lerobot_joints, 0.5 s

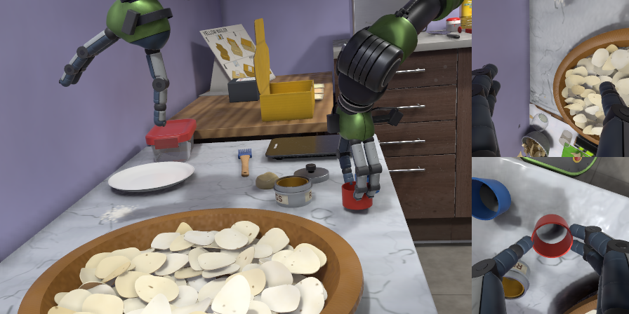R joints -52 15 52 -34 -90 -53, 379 54 47, 0 0 -100, -36 93 0, 46, tips 0 -31 145, 12 32 147, -12 32 147. L joints 0 37 56 0 -104 0, 727 222 262, 48 0 -88, -88 0 -48, 126, tips 0 75 145, 12 -74 147, -12 -74 147. Torso joints 790. Base. Camera 407 924 364, 20 -94 -28, -98 -18 -10
{"right_j1.pos": -51.6, "right_j2.pos": 14.9, "right_j3.pos": 52.5, "right_j4.pos": -34.0, "right_j5.pos": -90.2, "right_j6.pos": -52.8, "right_grip.pos": 36, "right_thumb_x.pos": 0.0, "right_thumb_y.pos": -30.6, "right_thumb_z.pos": 144.9, "right_index_x.pos": 11.5, "right_index_y.pos": 32.1, "right_index_z.pos": 146.6, "right_middle_x.pos": -11.5, "right_middle_y.pos": 32.2, "right_middle_z.pos": 146.5, "left_j1.pos": 0.0, "left_j2.pos": 36.9, "left_j3.pos": 56.2, "left_j4.pos": 0.0, "left_j5.pos": -104.4, "left_j6.pos": -0.1, "left_grip.pos": 100, "left_thumb_x.pos": 0.0, "left_thumb_y.pos": 75.2, "left_thumb_z.pos": 145.4, "left_index_x.pos": 11.5, "left_index_y.pos": -74.1, "left_index_z.pos": 146.5, "left_middle_x.pos": -11.5, "left_middle_y.pos": -74.1, "left_middle_z.pos": 146.5, "t1.pos": 790.4, "forward.pos": 0.0, "left.pos": 0.0, "turn_left.pos": 0.0}

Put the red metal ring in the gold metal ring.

{"right_j1.pos": -41.6, "right_j2.pos": 15.0, "right_j3.pos": 66.4, "right_j4.pos": -37.5, "right_j5.pos": -96.0, "right_j6.pos": -68.8, "right_grip.pos": 24, "right_thumb_x.pos": 0.0, "right_thumb_y.pos": -20.8, "right_thumb_z.pos": 143.0, "right_index_x.pos": 11.5, "right_index_y.pos": 23.3, "right_index_z.pos": 144.6, "right_middle_x.pos": -11.5, "right_middle_y.pos": 23.4, "right_middle_z.pos": 144.7, "left_j1.pos": 0.0, "left_j2.pos": 37.1, "left_j3.pos": 55.8, "left_j4.pos": 0.0, "left_j5.pos": -104.2, "left_j6.pos": -0.1, "left_grip.pos": 100, "left_thumb_x.pos": 0.0, "left_thumb_y.pos": 75.2, "left_thumb_z.pos": 145.4, "left_index_x.pos": 11.5, "left_index_y.pos": -74.1, "left_index_z.pos": 146.5, "left_middle_x.pos": -11.5, "left_middle_y.pos": -74.1, "left_middle_z.pos": 146.5, "t1.pos": 790.4, "forward.pos": 0.0, "left.pos": 0.1, "turn_left.pos": 0.0}
